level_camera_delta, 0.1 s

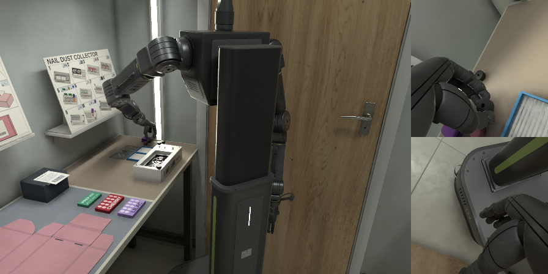R 344 889 1197, 29 82 49, -43 57 -70, 81, tips 13 -10 103, 18 89 104, 3 90 105, -11 90 102, -24 88 86. L -278 590 1487, -1 100 0, -73 -1 -69, 14, tips 13 -25 104, 20 -51 105, 5 -52 106, -8 -35 48, -18 -35 43. Base. Camera 1400, 1 36 93, 100 -2 0

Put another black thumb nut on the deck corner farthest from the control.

R500500500t500500500 L500476438500499499486t501490497i499505499m500505498r499499499l500501500 B500500500
